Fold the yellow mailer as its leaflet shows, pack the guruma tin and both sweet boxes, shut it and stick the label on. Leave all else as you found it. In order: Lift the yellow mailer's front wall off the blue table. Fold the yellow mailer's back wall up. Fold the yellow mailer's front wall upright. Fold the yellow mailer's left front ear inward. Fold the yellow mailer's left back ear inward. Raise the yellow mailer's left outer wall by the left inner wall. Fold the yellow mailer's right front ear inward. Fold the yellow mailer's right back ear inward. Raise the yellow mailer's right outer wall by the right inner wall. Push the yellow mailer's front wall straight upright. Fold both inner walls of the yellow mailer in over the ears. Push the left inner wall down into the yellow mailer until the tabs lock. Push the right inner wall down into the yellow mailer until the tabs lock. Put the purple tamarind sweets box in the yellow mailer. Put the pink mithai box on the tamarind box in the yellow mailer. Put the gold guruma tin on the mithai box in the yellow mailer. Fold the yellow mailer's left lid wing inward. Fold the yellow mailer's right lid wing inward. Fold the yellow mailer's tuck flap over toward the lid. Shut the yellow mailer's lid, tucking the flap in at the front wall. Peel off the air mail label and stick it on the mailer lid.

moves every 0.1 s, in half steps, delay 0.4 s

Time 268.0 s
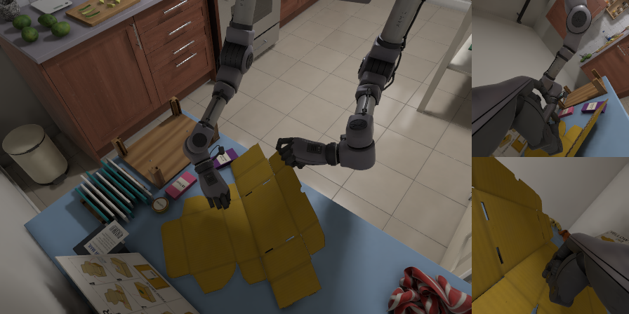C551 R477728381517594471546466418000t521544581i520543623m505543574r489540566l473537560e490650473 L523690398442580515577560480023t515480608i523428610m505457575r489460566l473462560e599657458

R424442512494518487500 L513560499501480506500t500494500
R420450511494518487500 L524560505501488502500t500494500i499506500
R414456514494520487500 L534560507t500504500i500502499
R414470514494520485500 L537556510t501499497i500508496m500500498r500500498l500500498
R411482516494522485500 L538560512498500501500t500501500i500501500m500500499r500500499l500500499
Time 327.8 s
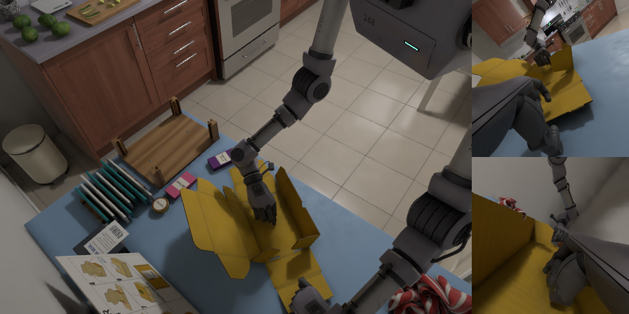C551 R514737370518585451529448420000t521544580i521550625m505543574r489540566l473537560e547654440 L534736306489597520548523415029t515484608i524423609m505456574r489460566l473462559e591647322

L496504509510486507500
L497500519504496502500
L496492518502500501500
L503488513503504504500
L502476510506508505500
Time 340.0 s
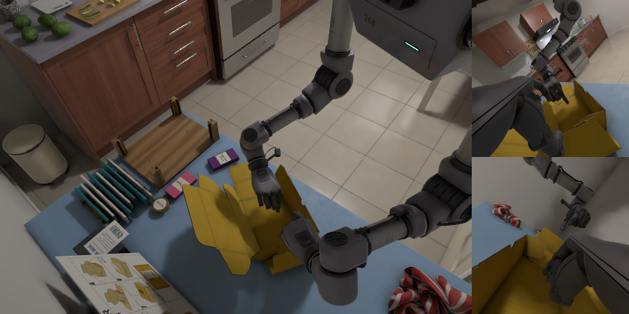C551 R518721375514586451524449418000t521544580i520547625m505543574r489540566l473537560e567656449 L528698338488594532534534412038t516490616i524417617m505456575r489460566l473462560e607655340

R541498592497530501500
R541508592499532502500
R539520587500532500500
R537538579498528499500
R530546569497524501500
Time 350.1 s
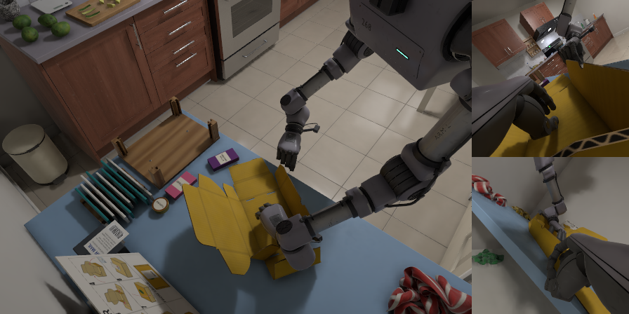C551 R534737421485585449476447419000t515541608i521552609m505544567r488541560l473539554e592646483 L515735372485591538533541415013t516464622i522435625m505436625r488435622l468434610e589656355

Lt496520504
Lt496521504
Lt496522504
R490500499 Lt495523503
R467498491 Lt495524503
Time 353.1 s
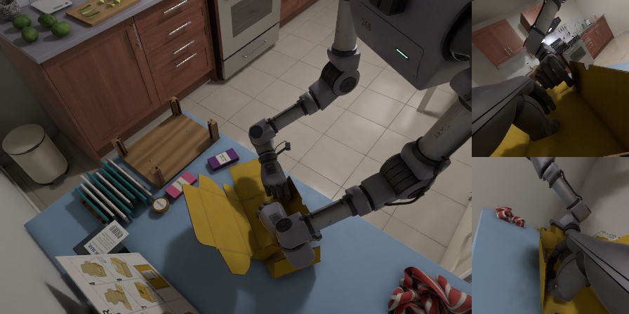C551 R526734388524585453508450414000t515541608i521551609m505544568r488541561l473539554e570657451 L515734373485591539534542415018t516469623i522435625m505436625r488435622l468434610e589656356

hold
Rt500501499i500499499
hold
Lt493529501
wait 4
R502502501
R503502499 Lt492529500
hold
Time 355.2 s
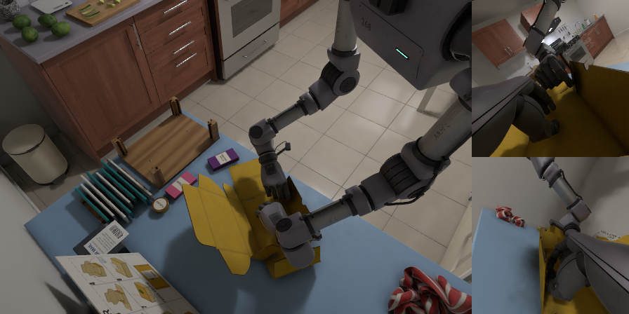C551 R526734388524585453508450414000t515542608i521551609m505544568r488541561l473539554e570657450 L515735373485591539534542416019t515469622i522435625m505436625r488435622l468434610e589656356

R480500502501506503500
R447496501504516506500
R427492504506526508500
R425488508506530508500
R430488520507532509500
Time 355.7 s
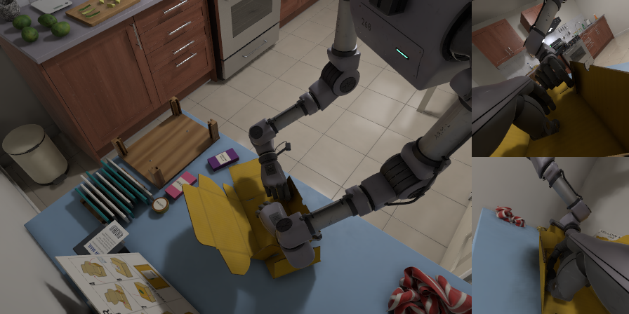C551 R526734388524585453507450414000t515542608i521552609m505544568r488541561l473539554e570657450 L515734373485591539534542415018t515469623i522435625m505436625r488435622l468434610e589656356

R438492532505532510500 Lt494528502
R450496546505532510500
R454498558506534508500
R459500564504532508500
R461502569504530508500
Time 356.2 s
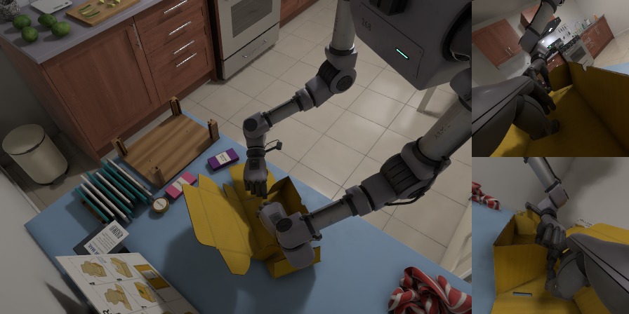C551 R506732391506588454489454412000t515542608i521552609m505544568r488541561l473539554e568657453 L515734373485591539534542415018t515469623i522435625m505436625r488435622l468434610e589656356

R456506565502526505500
R448506554501518504500
R435506541501514504500
R430508526501510503500 Lt494529502
R425508504502506501500
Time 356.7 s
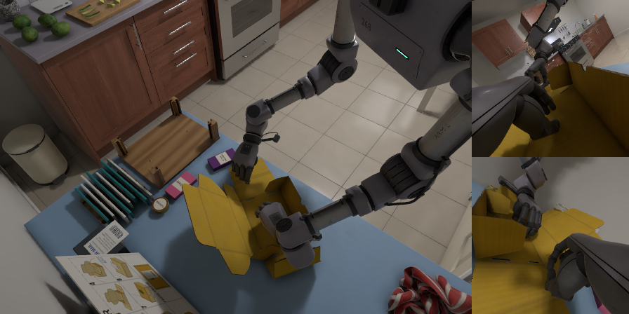C551 R494732408486590459466456417000t515542608i521552609m505544568r488541561l473539554e571656465 L515734373485591539534542415018t515469623i522435625m505436625r488435622l468434610e589656356

R422504481
R419504466
R419504464
R445502462
R491502459
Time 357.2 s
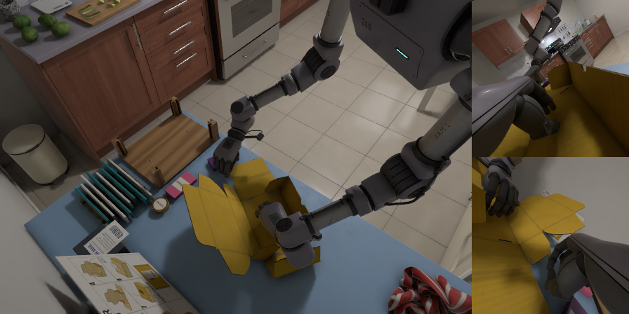C551 R474734414480590461459456420000t515542608i521552609m505544568r488541561l473539554e558656469 L515734373485591539534542415018t515469624i522435625m505436625r488435622l468434610e589656356

R517506457
R521504457
R532502475
R552502497499500502500 Lt493529501
R561502515
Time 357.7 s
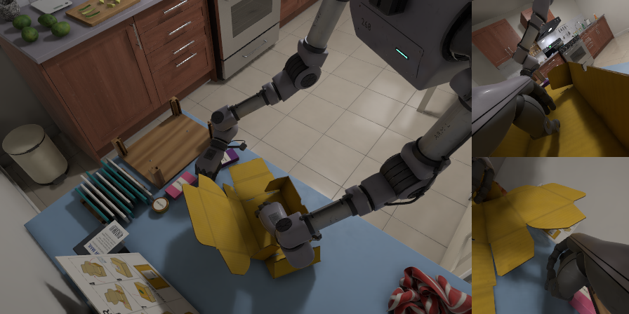C551 R462735403481590461459456420000t515542608i521552609m505544568r488541561l473539554e542655458 L515734373485591539534541415018t516469624i522435625m505436625r488435622l468434610e589656356

R564502518499500502500
R560500516499498502500
R568506517499498502500t501505497i499495497l500500501
R566498506496498505500t502512492i499488492r500500499l500500501
R560486493495496509500t504518488i499483487m500500498r500501498l500500499 Lt493528502
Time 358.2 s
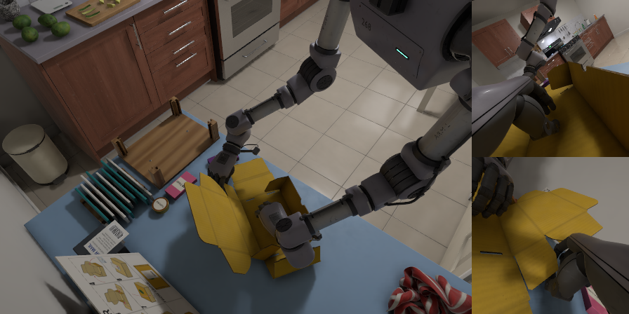C551 R473735400479590461459456420000t515542608i521552609m505544568r488541561l473539554e553657456 L515734373485591539534542415018t515469623i522435625m505436625r488435622l468434610e589656356

R556484479492494512500i499484488m500500497r500501497l500501498
R555490468491494514500t505517490i499485489m500500497
R548496459490494516500t506515491m500500497r500501498l500501498
R537500449492492518500t505506498i499494497m500501498
R519500445492490518500t503493505i500506505m500500502r500499502l500499501
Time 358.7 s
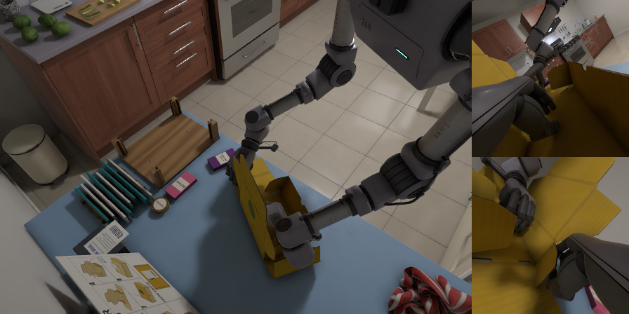C551 R489733401476587458464452420000t513545606i521549607m505544567r488542559l473539554e570656461 L515734373485591539534542415018t515469623i522435625m505436625r488435622l468434610e589656356

R501500441490492518500m500500506r500498505l500498504
R488500449492494516500m500499507r500498506l500498505
R481500462494494511500t504496502i500503501m500500506r500499505l500499504
R476500471497494509500i500504501m500500504r500499504l500500503
R473500474497496508500t503496501l500500502
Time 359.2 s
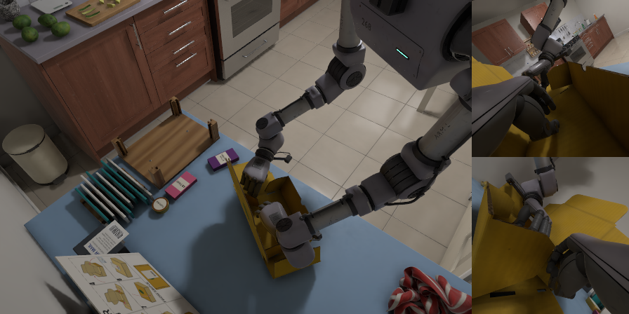C551 R499732388466578448478440423000t511547606i521547608m505544566r488542558l473539553e576656457 L515734373485591539534542415018t515469623i522435625m505436625r488435622l468434610e589656356

R474502476496496505500 Lt494528502
R473502480498496506500
R477500488499498504500
Ri500503501m500500499r500500499l500500499
Rt502497501r500501498 Lt494527503
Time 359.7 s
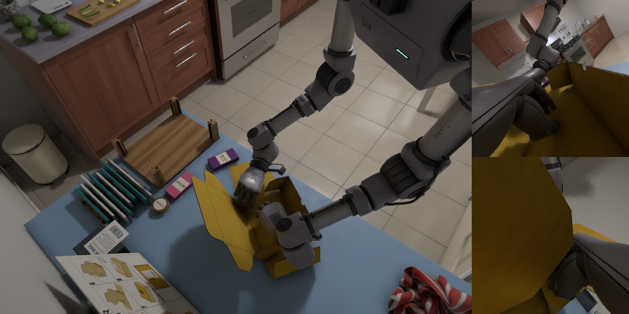C551 R492731377460572443488434426000t512545606i521548608m505543573r489540565l473538559e566657450 L515734373485591539534542415018t515469623i522435625m505436625r488435622l468434610e589656356

Rm500500498l500500498
Ri500503501m500500497r500501498
Rm500500497r500500498l500500498 Lt495528502
Rt502496501i500503501r500500498l500501498
Ri500503501m500500499r500500498
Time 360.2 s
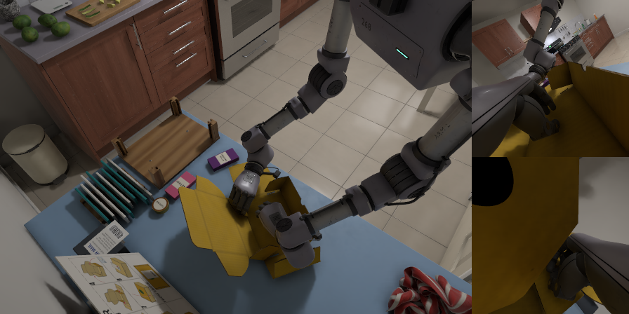C551 R489731375460570442490433426000t511545606i521548608m505544573r489540564l473538558e560657448 L515734373485591539534542415018t515468624i522435625m505436625r488435622l468434610e589656356

Ri500503501m500500499
Ri500501500 Lt494529501
Rt501500500i500499499
R500500500t501508496i499492494
Rt503514491i499486489m500500498r500501499l500500499
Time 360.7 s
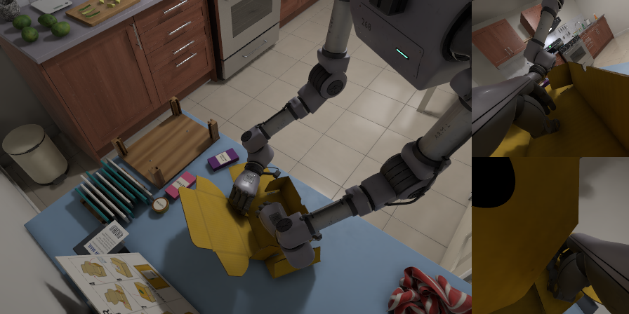C551 R489731375460570442490433426000t513542606i521552609m505544569r489541561l473539555e560657448 L515734372485591539534541415017t516468624i522435625m505436625r488435622l468434610e589656356

R514502509501500498500t502509495i500492494m500500497r500501497l500501498
R536504525503500492500t502501500i500499500m500500497
R550502534506496489500t501495503i500504503m500500497r500501497l500501498
R548492532508492490500t503503499i500497498m500501498l500501498 Lt493529501
R542482525510484491500t504512494i499489492l500500499
R536474519511476491500t505516491i499485489l500500499
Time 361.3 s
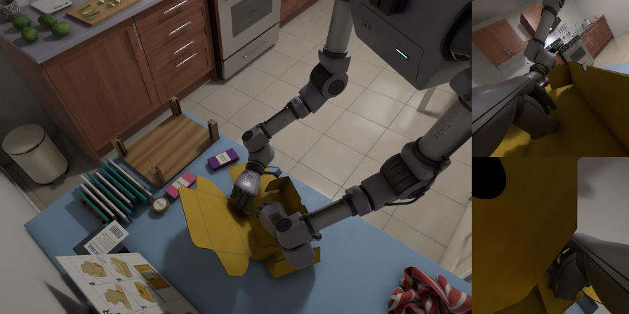C551 R491731376461571442489434426000t512546603i521548606m505544566r488542559l472539554e561657449 L515734372485591539534542415018t516468624i522435625m505436625r488435622l468434610e589656356

R527462520515474488500t505515492i499486490 Lt494529501
R523454525517476482500i499487491m500500499
R512452538519480481500t505507496i500493495m500500501 Lt494529502
R500462555520486484500t503498502i500502501m500499505r500498504l500499504
R490474573520488486500t502491505i501508505m500501507r500498508l501498506
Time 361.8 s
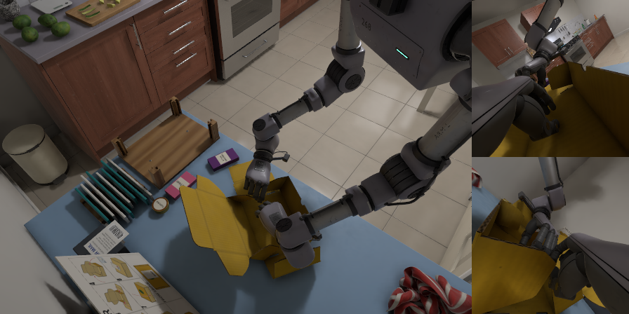C551 R503727384476580445495442419000t512549603i521545605m505545564r488543557l472540552e574656453 L515734373485591539534542415018t515469623i522435625m505436625r488435622l468434610e589656356

R483488585517488487500t500488505i501510505m500500506r500500507l500499505
R476506589518488491500t502489504m500500506r500499505l500499504
R471526585516488497500t501487504i501511503m500499504l500499503
R468538582515486499500t502490502i501509501
R466540579515486501500t501490500i501510500
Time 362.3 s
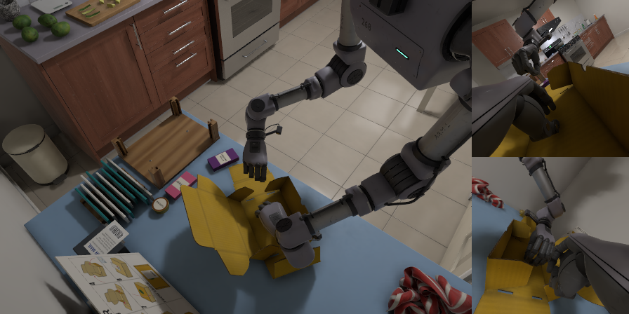C551 R505718399497591458501458409000t512548604i521547607m505545569r489541562l473538556e577655459 L515734373485591539534542416018t515469623i522435625m505436625r488435622l468434610e589656356

R469542572515488501500t501490501i501509500
R473544565513490500500t501490501i501509500
R482544547510492501500t501490501i501509500
R492540523t501490500i501510500
R498528506 Lt494528502
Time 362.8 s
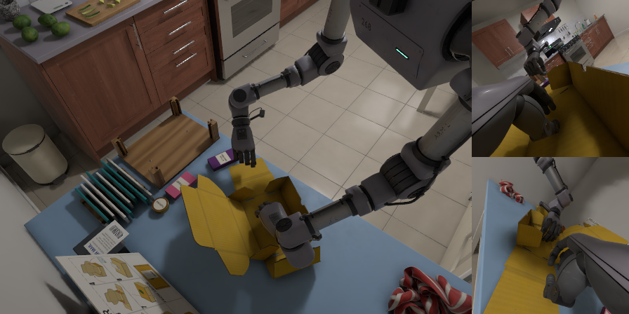C551 R497726423503596472511472405008t514531608i522563610m505544574r489540566l473537560e563655474 L515734373485591539534542416019t515469623i522435625m505436625r488435622l468434610e589656356

R502512501 Lt494527502
Lt494527503
R500500500
Lt495527503
hold
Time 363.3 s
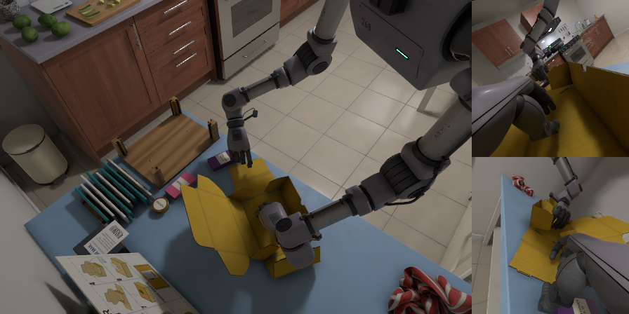C551 R493736431504597478516477404029t515516609i524577610m505544574r489540566l473537560e553654474 L515734373485591539534542415018t515469623i522435625m505436625r488435622l468434610e589656356

hold
R503506497 Lt494528501
R505510493
R505510491500502500500
R505510491 Lt494529501
R506510494
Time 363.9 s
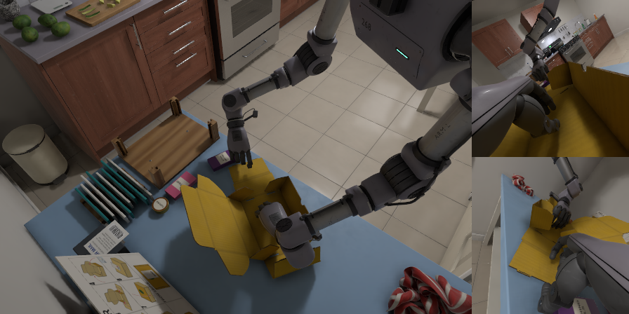C551 R493736431504597478516477404029t515516609i524577610m505544574r489540566l473537560e553654474 L515734372485591539534541415017t516468624i522435625m505436625r488435622l468434610e589656356

R502508494
R503506491
R506502487 Lt494528502
R508502488
R506500487t501501500
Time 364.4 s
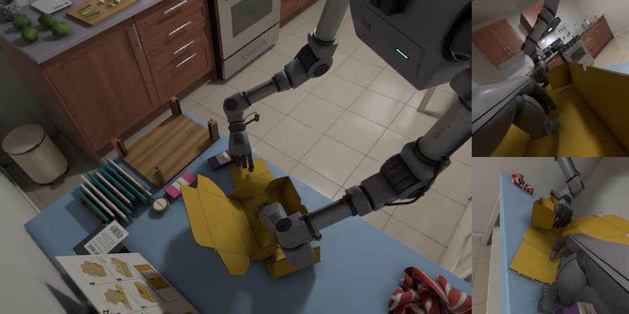C551 R494738428503597478515477404029t515516609i524577610m505544574r489540566l473537560e553655472 L515734373485591539534542415018t516469623i522435625m505436625r488435622l468434610e589656356

R506498489
R505496491
R504492493t502504499 Lt493528502
R505486491t502504498
R506482489496500499500t502505498
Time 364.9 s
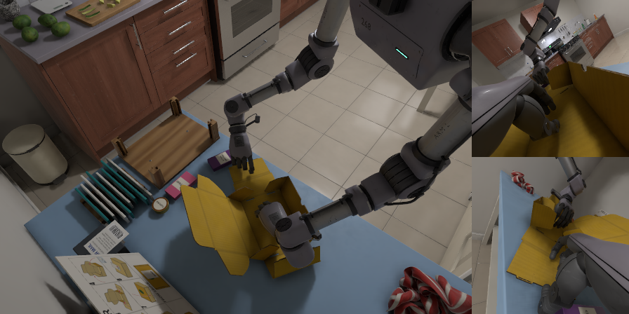C551 R495739427503598479515478404032t514514609i524577610m505544574r489540566l473537560e554655470 L515734373485591539534541415018t516469623i522435625m505436625r488435622l468434610e589656356

R506478487492500497500
R508472484484502497500t503506497
R511468481476502496500 Lt493526501
R512466477472500495500t503507497
R515468469470500494500 Lt493526501
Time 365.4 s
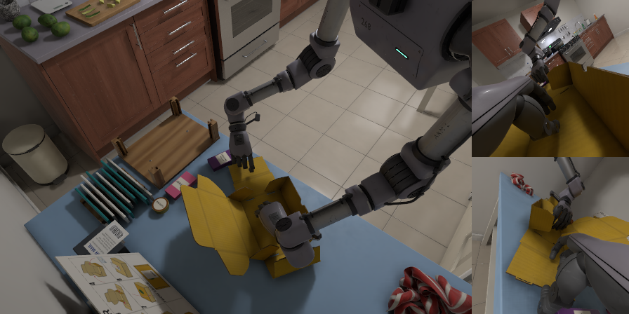C551 R495736427503598478516478404032t514513610i524577610m505544574r489540566l473537560e555655471 L515734373485591539534541415019t515470623i522435625m505436625r488435622l468434610e589656356

R517472463468502493500 Lt493525502
R519476462467502493500
R519480462468500493500t501500500 Lt493524502
R519482464468500493500t501498501
R517486462476502496500t501497502 Lt493525503
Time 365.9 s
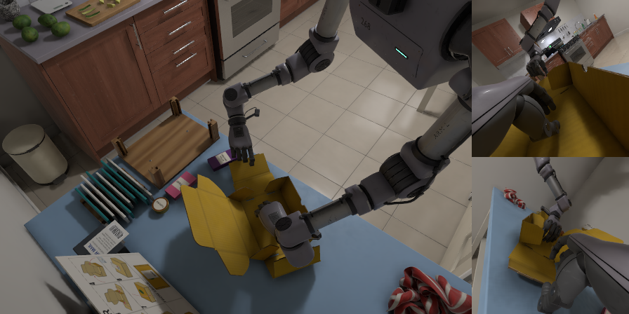C551 R496726424506592461515461409028t516518607i524577610m505544574r489540566l473537560e556653477 L515734373485591539534541415020t515471623i522435625m505436625r488435622l468434610e589656356

R518490462486502497500t501496502
R517496457t501496502
R517502457t501496502 Lt493527502
R517508457
R516514459t500498501
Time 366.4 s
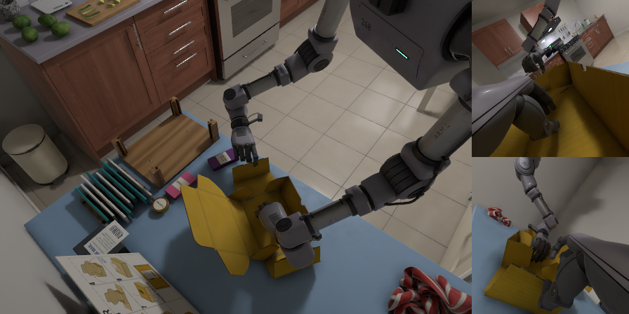C551 R499719414510579439512438422026t516520606i524577610m505544574r489540566l473537560e555654477 L515734373485591539534541415018t515469623i522435625m505436625r488435622l468434610e589656356

R514520460
R512524466t499499501 Lt493528501
R507516479t499500500
R504504495 Lt494528501
Rt499501500 Lt494528502
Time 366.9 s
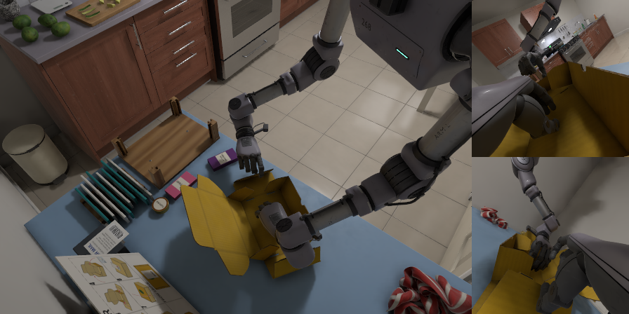C551 R504720402510577437512436424030t517515609i524577610m505544574r489540566l473537560e558656468 L515734372485591539534541415017t515468624i522435625m505436625r488435622l468434610e589656356

Lt494528502
R499502504
R497504516508496503500t500501500
R492508529518492504500
R491508537523490506500
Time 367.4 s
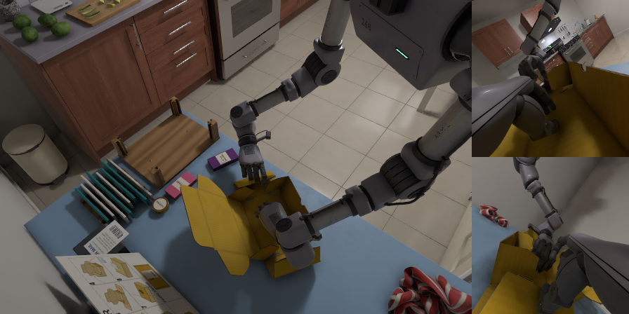C551 R505723397510577437512436424031t516515609i524577610m505544574r489540566l473537560e558656464 L515734373485591539534542415018t515469623i522435625m505436625r488435622l468434610e589656356

R491508539523490506500 Lt494528502
R491510539523490506500
R490510535521490505500t500501500i500499500
R490508535522492503500i500498500
R491510537520492503500t501504500i500496499m500500498r500500498l500500498 Lt494529502
